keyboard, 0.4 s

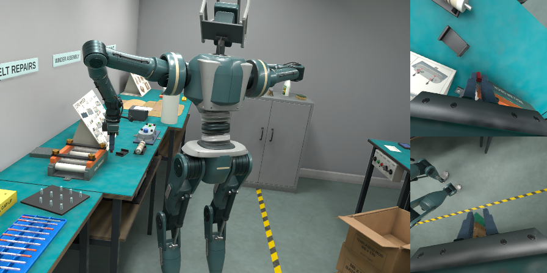R 220 399 1980, 0 100 0, 9 0 100, 22. L -365 578 1529, 0 100 0, 30 0 -95, 12. Base. Camera 644, 4 30 95, 99 -12 0

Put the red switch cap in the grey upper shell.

L> d17 r27 w67 e3 x4
